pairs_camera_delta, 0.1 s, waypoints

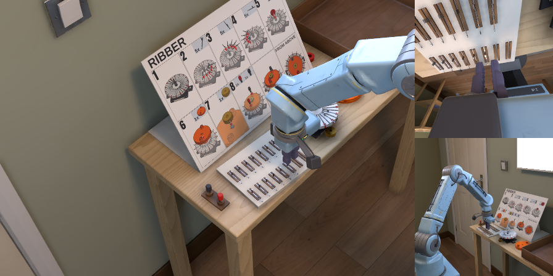R 182 44 1346, 8 63 77, 76 -54 36, 12. Camera 1887, -8 -64 -77

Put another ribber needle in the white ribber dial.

position x=+1 y=+5 z=+7 rotation rx=-0.4 ry=-0.2 rz=+0.3
